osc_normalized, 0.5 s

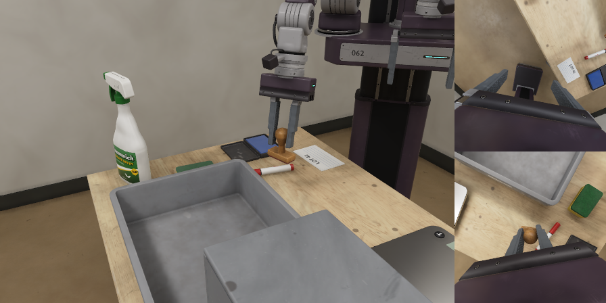R 585 -229 126, 25 -3 -97, -10 -100 1, 30. L 406 41 233, 0 0 -100, 0 -100 0, 110. Camera 1388 -29 532, -82 -34 -46, -36 93 -4

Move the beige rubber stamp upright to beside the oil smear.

[0.183, 0.681, -0.078, -0.003, -0.011, 0.092, 0.99, 0.001, 0.002, 0.000, 0.000, 0.000, 0.000, -1.00]
